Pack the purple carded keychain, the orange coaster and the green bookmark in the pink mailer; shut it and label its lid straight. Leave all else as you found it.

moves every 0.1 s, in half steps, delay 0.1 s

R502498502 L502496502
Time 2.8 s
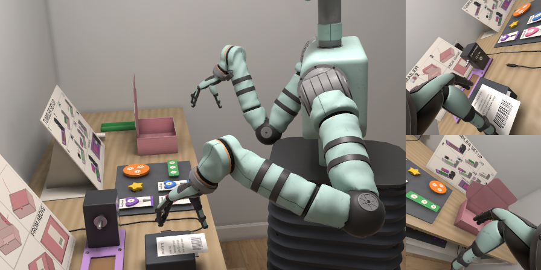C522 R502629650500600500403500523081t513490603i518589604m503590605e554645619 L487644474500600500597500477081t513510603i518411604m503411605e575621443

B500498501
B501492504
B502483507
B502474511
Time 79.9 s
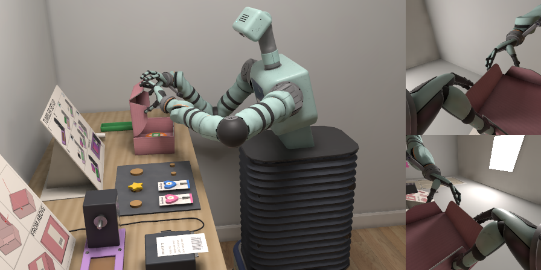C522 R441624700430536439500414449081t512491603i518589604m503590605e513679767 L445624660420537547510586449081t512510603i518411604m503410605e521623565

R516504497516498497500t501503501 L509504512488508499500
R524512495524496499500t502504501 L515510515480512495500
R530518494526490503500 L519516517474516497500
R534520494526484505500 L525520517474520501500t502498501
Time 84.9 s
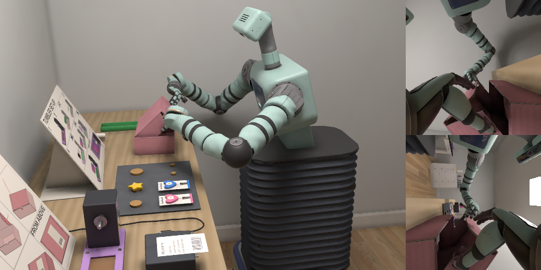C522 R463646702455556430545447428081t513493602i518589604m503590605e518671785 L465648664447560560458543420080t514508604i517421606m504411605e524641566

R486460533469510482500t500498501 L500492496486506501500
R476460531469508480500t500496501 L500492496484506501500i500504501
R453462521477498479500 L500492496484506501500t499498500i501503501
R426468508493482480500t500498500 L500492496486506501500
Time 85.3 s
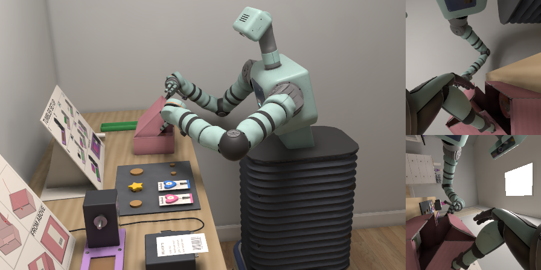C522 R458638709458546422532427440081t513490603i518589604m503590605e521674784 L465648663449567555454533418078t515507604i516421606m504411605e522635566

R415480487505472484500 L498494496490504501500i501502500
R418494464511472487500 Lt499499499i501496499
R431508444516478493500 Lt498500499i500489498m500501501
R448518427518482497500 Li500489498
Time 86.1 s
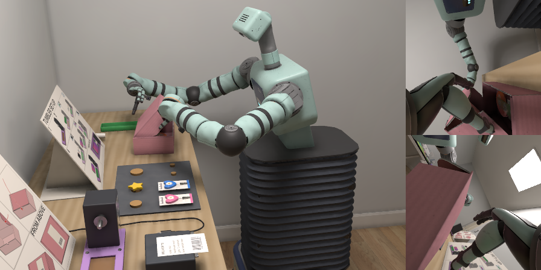C522 R431643688492563423543432440081t513489603i518589604m503590605e488652761 L464647662451569552452529417081t512508604i518414605m503409605e520631566

R512546455502476506500e487500419 Lm500502501
R516538469502480506500e493498438 Lt500501500m501503501
R513522483502488504500e496496462
R508506494e497494482
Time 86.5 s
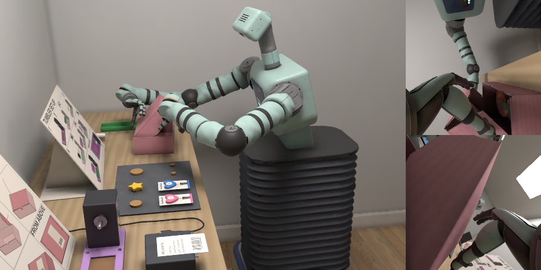C522 R433652679503564423555435448081t513489603i518589604m503590605e485651745 L464647662451569552452529417081t512511603i518415605m503409605e520631566

R504500500500498502500e496494494
R502498502e496494496 Lm500504500
hold
hold
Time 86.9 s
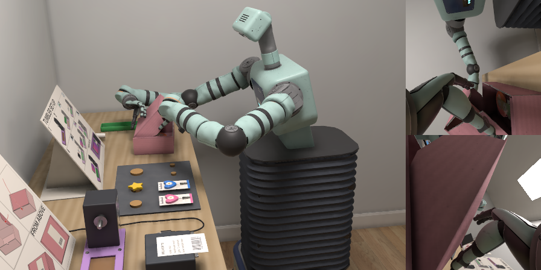C522 R433653678503564423557436448081t513489603i518589604m503590605e485651743 L464647662451569552452529417081t512510603i518415605m503410605e520631566

hold
Lm501502500
R504496502
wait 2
R506500502 L500496502490498509500
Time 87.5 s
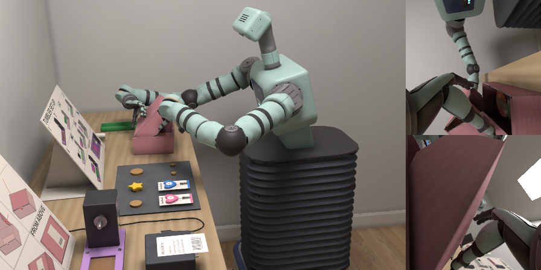C522 R433653678503564423557436448081t513489603i518589604m503590605e485651744 L464647662451569552452529417081t512510603i518415605m504411605e520631566

R508502500502502502500 L496494504481496515500m500502501
R510504499 L496494506477496515500
R510506501502500502500 L496496506477496515500
R510504501502498506500 L496500506479492513500
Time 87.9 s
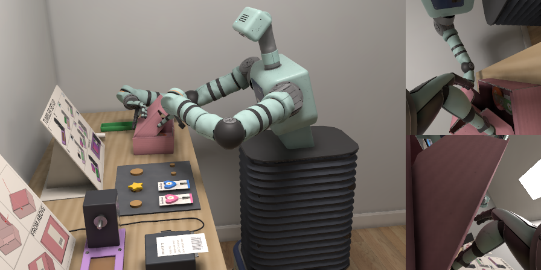C522 R435654678502565424556437447081t513489603i516589604m503590605e486652745 L463647663443570542452513413081t512510603i518415605m504411605e519625567

R508502500505494510500 L498506508479486513500m499501501
R508502500507494510500 L498508508479482513500m499501500
R508502500507494512500i503499501 L500510508481484511500
R510506499509490518500 L506520506484488509500
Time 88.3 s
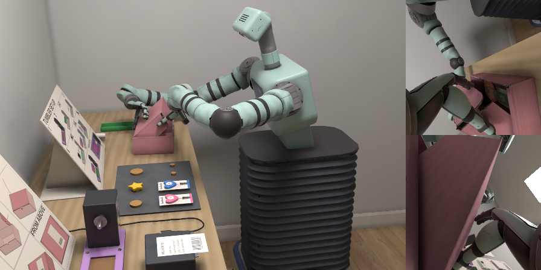C522 R436655678501567426561441447081t513489603i515590603m503590605e486652745 L462648663432569525461494408081t512510603i518415605m505410605e517617568

R512508499513488523500i504499500 L510528503490494507500m498501501
R512508499513490523500i505498500 L510522499500498500500
R510506499511492519500i505498500 L506512500508500494500
R508506500509494518500 L504508500511502489500
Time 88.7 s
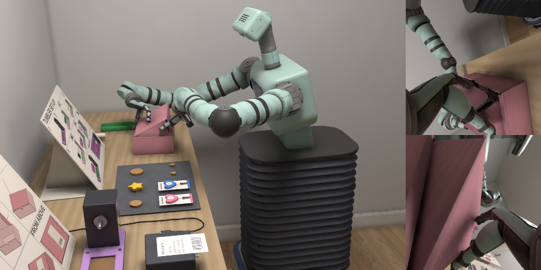C522 R437656678495573431572455448081t513489603i515589604m503590605e485651745 L464654664430569520464490407081t512510603i518415605m505409605e516617569

R506508500509494518500i506500500 L506504498511502489500m497504500
R504510500511494517500 L513488489
R504510500509496518500i507500500 L521470479m497505500
R504508500509496518500 L522454463502498500500
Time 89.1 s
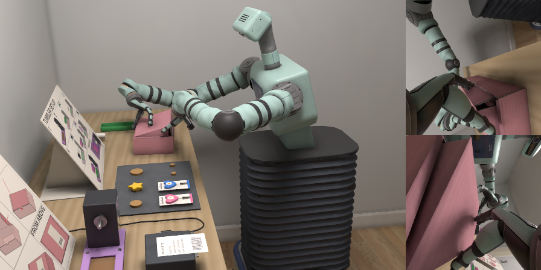C522 R437658678489576436579467448081t513489603i518588604m503590605e485651745 L466653662434571524462497407081t512510603i518415605m502411605e518619567

R504506502509496518500 L519446453m501499500
R504506502509496520500i503501500 L515446449
R504508502509498520500 L511450451m502498500
R502506502507498512500 L506462462
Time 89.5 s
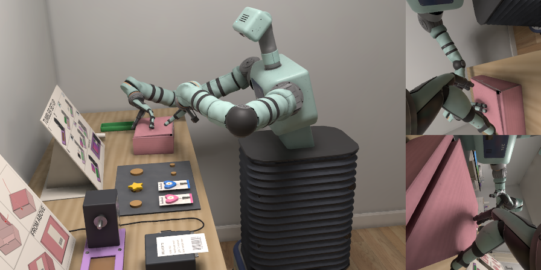C522 R438659678481578440583481448081t513489603i519589604m503590605e485652746 L470642651434571524463498407081t512510603i518414605m503411605e527613560

L505472474
Ri502499500 L503484488
R504500504500500502500
hold
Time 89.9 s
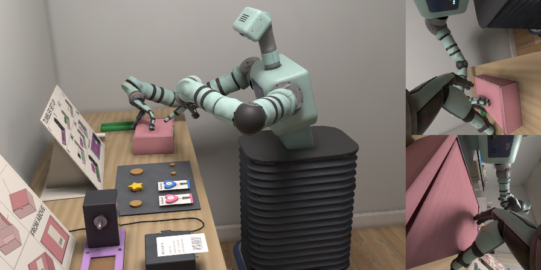C522 R437660678479578441584484448081t513489603i519590604m503590605e485652746 L470638646434571524463498407081t512510603i518414605m504411605e533611557

Ri502499500
R502496502t500503501i500492502m500497500 L502496502t500498501i500501500m500503500
R498480502t500508501i499486502m500492500 Lt500492501i500506500m500508500
R496462504t500511501i499482502m500488500 Lt500488501i500509500m500512500
R495452516504504500500t500512500i499487500m500488500 Lt500489501i500507499m500512500
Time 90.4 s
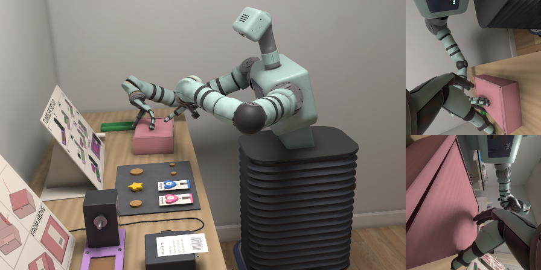C522 R437659678478578441584484448079t513493604i518583605m503586605e485651746 L470638646434571524463498407080t512508604i517418606m504414605e533611557

R494452528508508498500t500511500i500496500m500489500 Lt500491500i500508499m500512500
R496464538514516495500t500505500i500498500m500495500 Lt500495499i500510500m500512500
R498476544520522493500m499500500 Lt500497498i500511500m500512500
R497482552524524491500t500507500i500494500m500499500 Lt500493499i500512500m500512500
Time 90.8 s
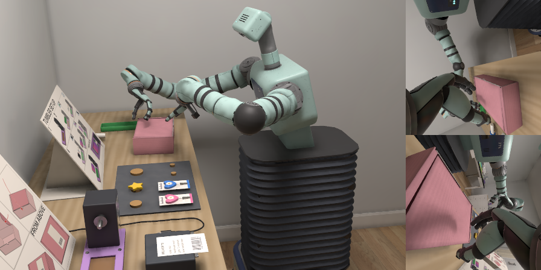C522 R436650684476582448580486441054t513506605i518572605m504573605e483645750 L470638646434571524463498407053t513495605i517429605m504430605e533611557

R495484556524526491500t500502500i500499500m500498500 Lt500490500i500505500m500505500
R497484556522526491500t500505500i500498500 Lt500488500i500506500m500505500
R497482558522526491500t500499500i500502500 Lt500499500i500502500m500501500
R495482558524524491500m500499500 Lt500496499i500507499m500504499
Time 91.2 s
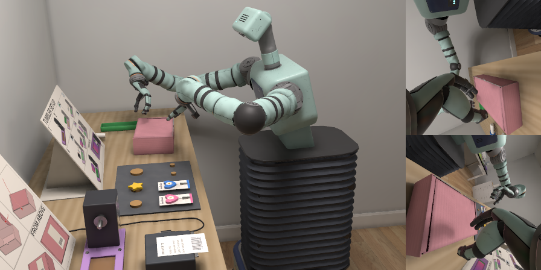C522 R434647696474591468566493425048t513509605i518569605m503572605e483640760 L470638646434571524463498407033t513486605i517440606m504440605e533611557

R495482556524524491500 Lt500497500i500501500m500501500
R495484556524526491500 Lt500495500
R497484554522524493500 Lt500496500
R497486550520522493500 Lt500495499i500503499m500502499
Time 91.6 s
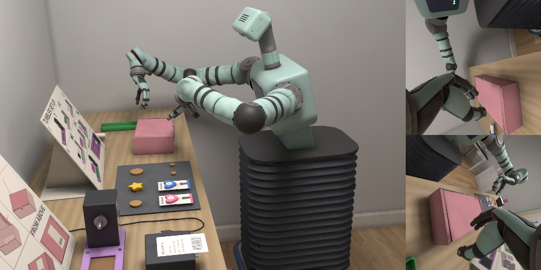C522 R433644709476597490550503413049t513509605i518570605m503571605e484632768 L470638646434571524463498407026t513482604i517443605m504442605e533611557

R496486542518518493500 Lt500498500i501500500m499500500
R498490532514514495500 Li500499500
R499492524510510497500 Lm500499500
R501494514506506498500
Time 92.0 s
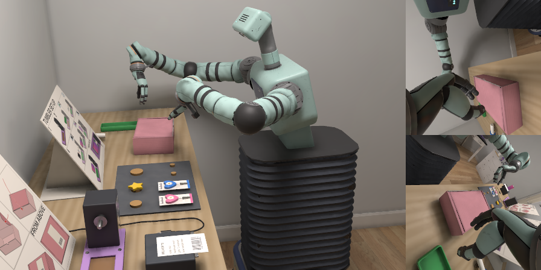C522 R432642719481598505538512408049t513508605i518570605m503571605e485626772 L470638646434571524463498407023t513478604i518443605m503443605e533611557

hold
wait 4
L502498500
R502498498
hold
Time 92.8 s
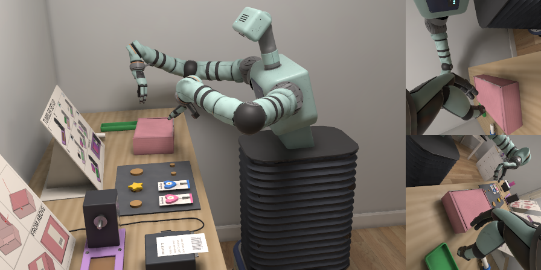C522 R432642721482598508536514408049t513508605i518570605m503571605e485624772 L470638646434571524463498407024t513479604i517442605m504442605e533611557

hold
hold
B498503500
B492510500
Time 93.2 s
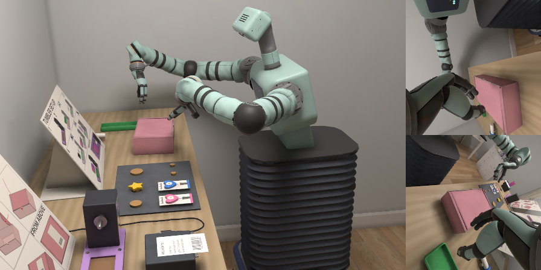C522 R432642721482598508536514408049t513508605i518570605m503571605e485624772 L470638646434571524463498407024t513479604i517442605m504442605e533611557

B485520500
B477530500
B470539501
B466545501
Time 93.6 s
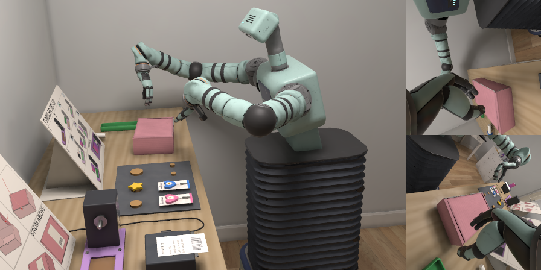C522 R440642712482598508536514408049t513508605i518570605m503571605e492624765 L479638638434571524463497407024t513479604i517442605m504442605e541611550

B464548500
L498498500 B463548500
B465545501
B469541501
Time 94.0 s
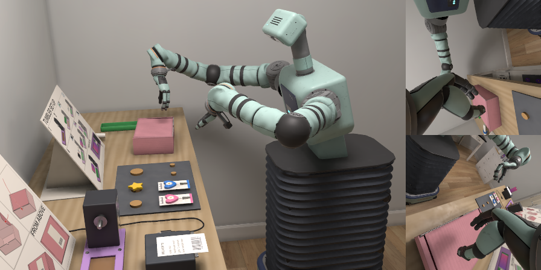C522 R459642692482598509536515408049t513508605i518570605m503571605e510624746 L498638618434571524463498407024t513479604i517442605m504442605e558611532

B474534500
B481526500
B489515501
hold
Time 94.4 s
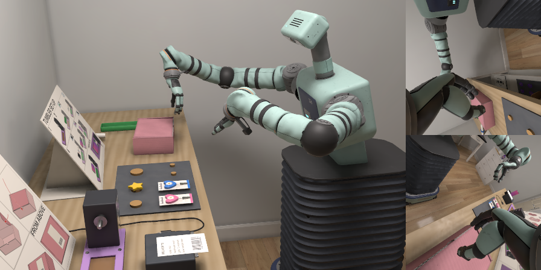C522 R471641679482598509536515408049t513508605i518570605m503571605e523624732 L510638605434571524463498407024t513479604i517442605m504442605e571611518

hold
hold
R506494500
hold
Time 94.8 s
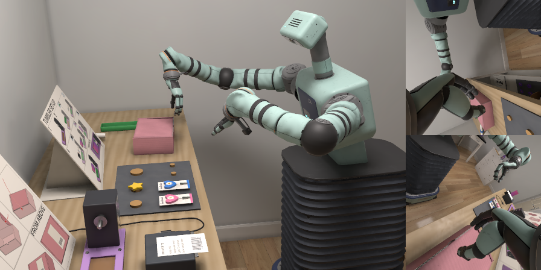C522 R471642680482598508536514408049t513508605i518570605m503571605e524625731 L509638606434571524464498407024t513479604i517442605m504442605e573611517

hold
hold
hold
hold
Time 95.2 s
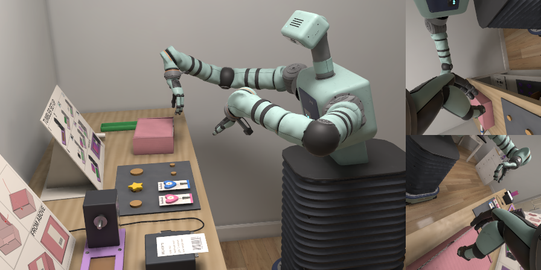C522 R471642680482598508536515408049t513508605i518570605m503571605e524624731 L510638605434571524464498407024t513479604i517442605m504442605e573611517

hold
L489482481514490501500
L474466459528478504500
L463458440536468506500
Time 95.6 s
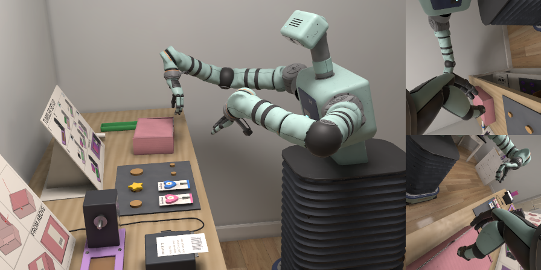C522 R471642680482598508536514408049t513508605i518570605m503571605e524624731 L508636603432569526469504405024t513479604i517442605m504442605e575611516

L456452426539462510500
L453452414539456512500
L453454404541452512500
L458462400539452512500
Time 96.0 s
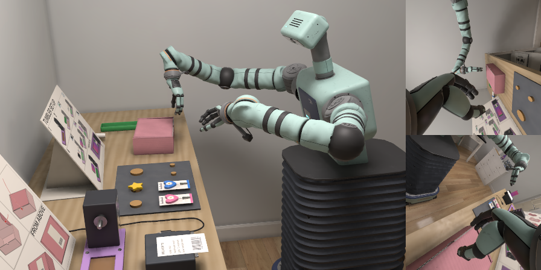C522 R471642680482598508536514408049t513508605i518570605m503571605e524624731 L497626586421557522496531405024t513479604i517442605m504442605e587612511

L464474396539450510500
L478490401538454506500
L493504406538460504500
L505512412536466502500
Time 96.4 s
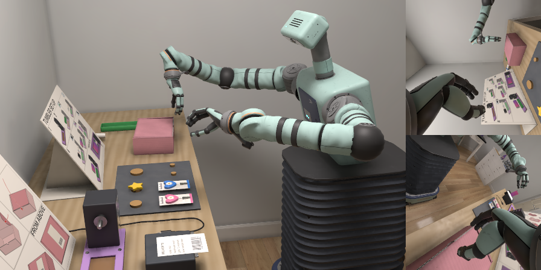C522 R471642680482598508536514408049t513508605i518570605m503571605e524624731 L490621564413549509524557422024t513479604i517442605m504442605e598611509

L517516413532472500500
L531514406528474502500
L542510396526474503500
L548506389522474505500
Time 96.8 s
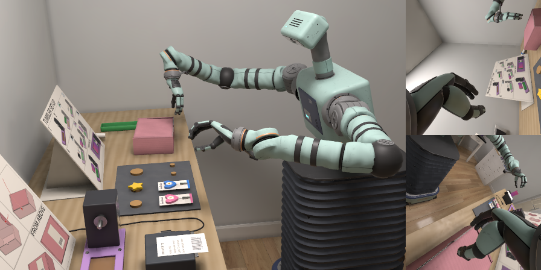C522 R471642680482598508536514408049t513508605i518570605m503571605e524624731 L494625544412547502538574444024t513479604i517442605m504442605e610622507

L552502389518474507500
L556500389515474509500
L556500391515474509500
L554504393515472511500
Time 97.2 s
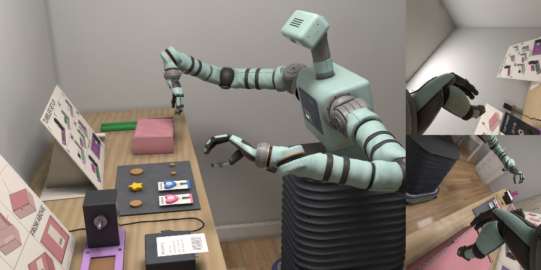C522 R471642680482598508536514408049t513508605i518570605m503571605e524624731 L506625519410543492543582462024t513479604i517442605m504442605e625635509

L552510395517472513500
L541518406519474515500e510586534
L526528418519476515500e492584533
L513532437517480513500
